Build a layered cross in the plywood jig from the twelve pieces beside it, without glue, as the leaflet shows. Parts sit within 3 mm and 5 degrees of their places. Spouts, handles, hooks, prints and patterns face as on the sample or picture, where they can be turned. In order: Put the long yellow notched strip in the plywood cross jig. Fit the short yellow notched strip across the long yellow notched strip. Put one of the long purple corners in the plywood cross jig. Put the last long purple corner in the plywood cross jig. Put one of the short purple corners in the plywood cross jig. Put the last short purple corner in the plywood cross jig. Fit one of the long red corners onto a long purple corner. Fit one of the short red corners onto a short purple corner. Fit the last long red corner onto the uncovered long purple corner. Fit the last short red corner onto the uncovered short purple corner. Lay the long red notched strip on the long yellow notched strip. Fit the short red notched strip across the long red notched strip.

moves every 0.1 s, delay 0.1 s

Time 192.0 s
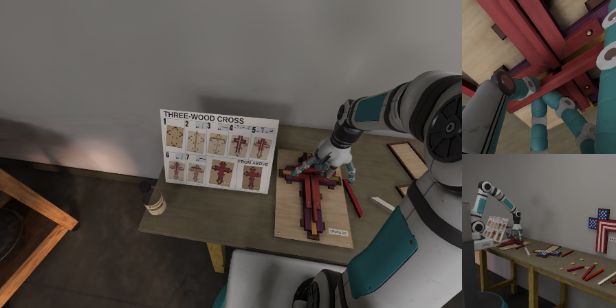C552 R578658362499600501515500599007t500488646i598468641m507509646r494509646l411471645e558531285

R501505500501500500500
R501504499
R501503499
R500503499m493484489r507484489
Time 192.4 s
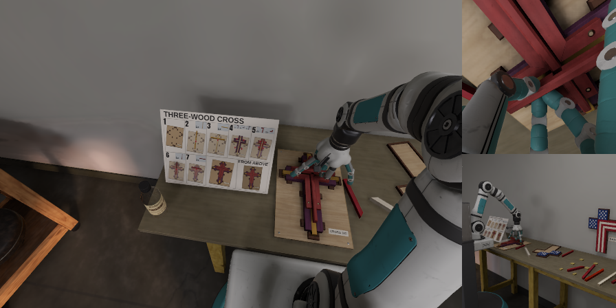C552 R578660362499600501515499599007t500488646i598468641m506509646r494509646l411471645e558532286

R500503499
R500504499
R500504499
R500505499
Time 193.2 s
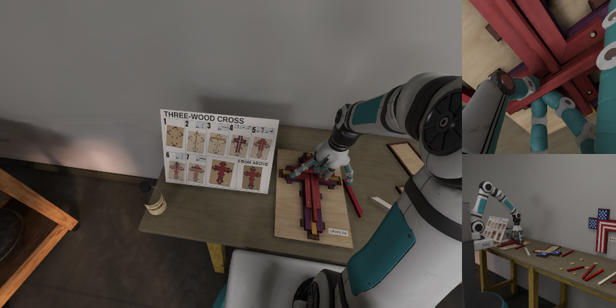C552 R578662362499600501515499599007t500488646i598468641m507508645r494509645l411471645e558532288

R500498500495500502500
R501498500495501501500
hold
R500500499499500500500
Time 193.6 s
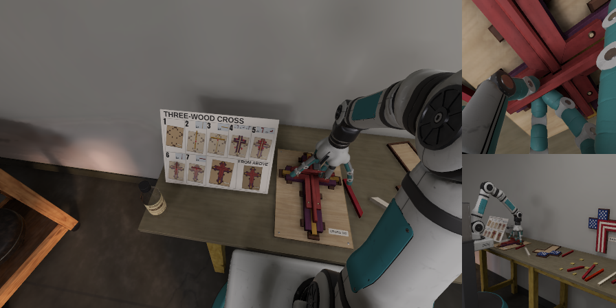C552 R578661362498600494516506599007t500488646i598468641m507509646r494509646l411471645e559533290

R500500499
hold
Rr505484490
hold
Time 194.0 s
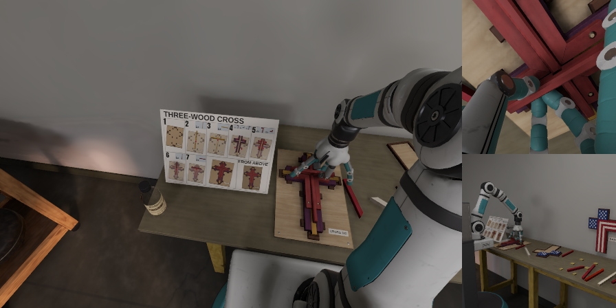C552 R578661362498600494516506599007t500488646i598468641m507509646r494509646l411471645e559533290

hold
R500500499500500499500
R500500499500501498500
R500501499
R500501499500500499500
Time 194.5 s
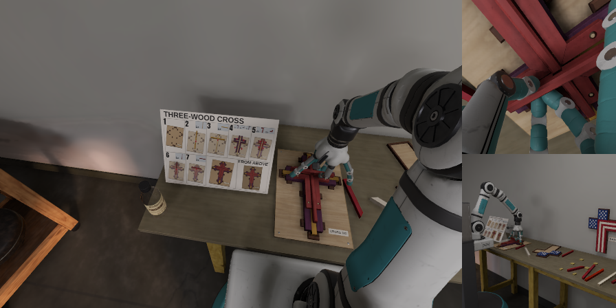C552 R577662362500600494517506598007t500488646i598468641m507509645r494509646l411471645e559533291

R500502499
R500502499
R500503499
R500504499m494485490
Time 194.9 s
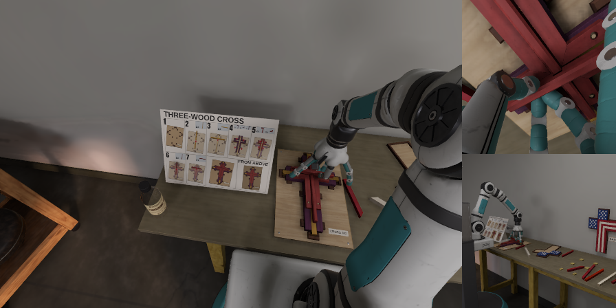C552 R577662362500600494516506598007t500488646i598468641m506508645r494509646l411471645e559533291

hold
hold
R500502498
R501500498
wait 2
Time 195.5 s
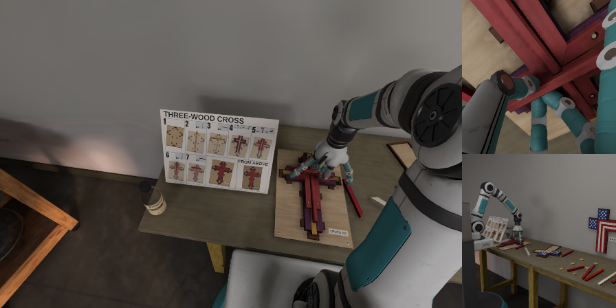C552 R578662362500600494516506598007t500488646i598468641m507508645r494509645l411471645e559533291

R502501499
Rt500522485m494485491r504484491
R501502499500500499500
R500502499499500498500
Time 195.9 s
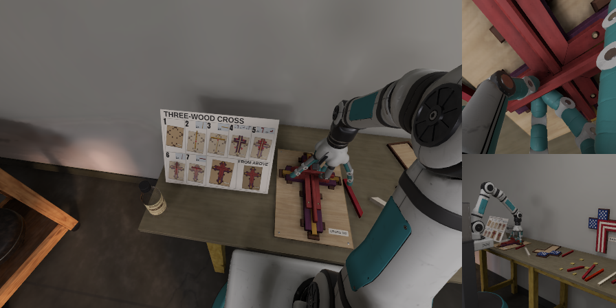C552 R578662362500600494516506598007t500488646i598468641m507508645r494509645l411471645e559533291

R500503499499500497500
R500503499
R500503499500500499500
R500503499500500499500
